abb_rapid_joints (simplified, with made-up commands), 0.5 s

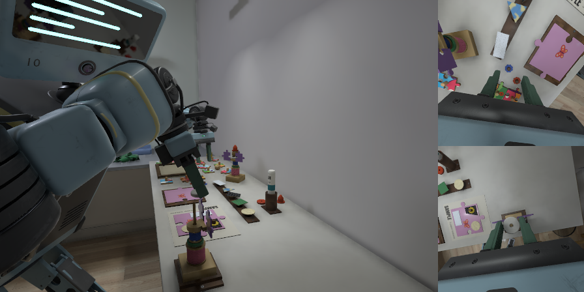R joints 125 35 -71 122 84 -96 61, 470 -98 194, 34 15 -93, 41 -91 0, 35. L joints 142 98 -98 118 -82 95 -28, 372 484 119, 10 -12 -99, -76 -65 0, 46. Torso joints 334. Base. Camera 568 -563 359, -12 98 -17, 99 12 -2
T_ROB_R: MoveAbsJ [125.3,35.4,-70.7,121.6,83.8,-96.3,60.8], v10, fine, tool0;
T_ROB_R: g_MoveTo 34.6;
T_ROB_L: MoveAbsJ [142.5,98.2,-97.7,118.1,-82.1,94.8,-28.5], v10, fine, tool0;
T_ROB_L: g_MoveTo 46.1;
Set_torso [334.4];
Set_base [0.0,0.0,0.0];

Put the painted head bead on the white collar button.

T_ROB_R: MoveAbsJ [125.3,35.4,-70.8,121.6,83.8,-96.3,60.8], v10, fine, tool0;
T_ROB_R: g_MoveTo 30.7;
T_ROB_L: MoveAbsJ [140.2,98.5,-99.6,98.1,-87.5,91.5,-28.7], v300, fine, tool0;
Set_base [0.0,0.1,0.0];
